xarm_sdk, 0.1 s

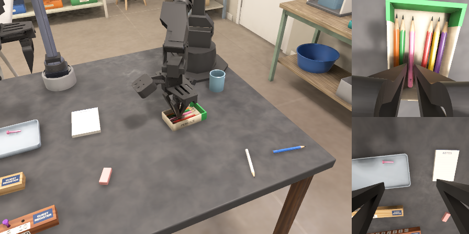R 235 -62 184, -3 4 -100, -3 100 4, 66. L 317 304 20, 0 0 -100, 98 18 0, 9. Camera 904 111 513, -74 24 -63, 32 95 -2
right.set_servo_cartesian([234.6, -62.2, 184.0, 177.8, -1.5, -178.3])
right.set_gripper_position(850)
left.set_servo_cartesian([316.8, 304.5, 20.0, 179.8, 0.3, 100.6])
left.set_gripper_position(120)

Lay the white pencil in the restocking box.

right.set_servo_cartesian([234.6, -62.2, 183.8, 177.9, -1.5, -178.3])
left.set_servo_cartesian([320.1, 304.9, 23.8, 179.8, 0.3, 100.6])
left.set_gripper_position(125)
